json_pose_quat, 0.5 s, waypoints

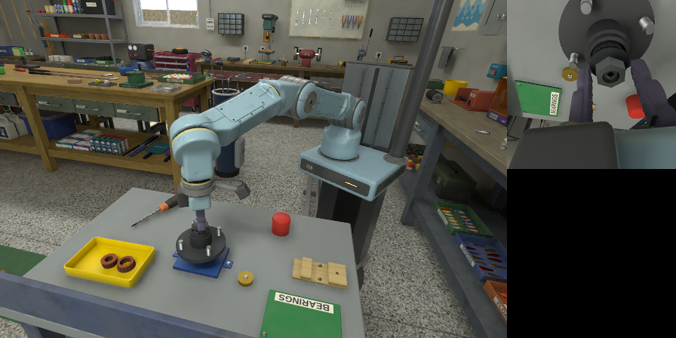R 773 65 125, 0 0 -100, -48 -88 0, 37. Camera 1024 470 505, -63 -63 -46, -72 70 3
{"arm": {"position": [0.773, 0.065, 0.125], "rotation": [0.000, 0.968, -0.250, 0.000], "gripper": 0.037}}

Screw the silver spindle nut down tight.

{"arm": {"position": [0.758, 0.065, 0.126], "rotation": [0.003, 0.970, 0.244, 0.002], "gripper": 0.036}}
